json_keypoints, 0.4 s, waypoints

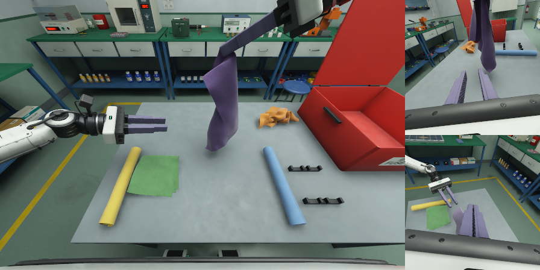R 518 -59 1197, 35 74 -57, 91 -43 0, 2. L 497 140 968, 32 -90 -31, -94 -34 0, 31. Base. Head 0 48. Camera 149 0 1299, 67 0 -74, 0 -100 0
{"right": {"points": [476.0, -148.5, 1265.1, 507.8, -54.5, 1196.6, 528.1, -64.1, 1196.6]}, "left": {"points": [458.9, 247.8, 1005.2, 473.2, 131.9, 968.0, 520.8, 148.8, 967.7]}, "base": [0.0, 0.0, 0.000], "head": [-0.002, 0.839]}

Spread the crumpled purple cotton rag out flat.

{"right": {"points": [477.0, -147.5, 1264.4, 509.6, -54.0, 1195.9, 528.0, -62.6, 1195.9]}, "left": {"points": [458.7, 247.3, 1006.4, 473.6, 131.6, 968.7, 520.7, 148.6, 968.5]}, "base": [-0.1, 0.0, 0.000]}
